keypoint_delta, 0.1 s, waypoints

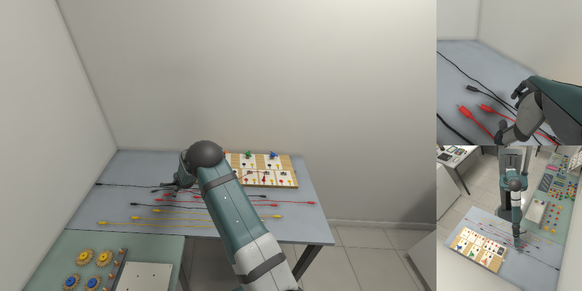R -225 824 656, -33 94 -3, -8 0 100, 34, tips 16 13 109, 15 80 110, 6 44 74. Base. Camera 873, 0 63 77, 100 0 0

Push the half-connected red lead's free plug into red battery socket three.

R496502500499500514501500486t502513497i502488497m500500500 B500500500
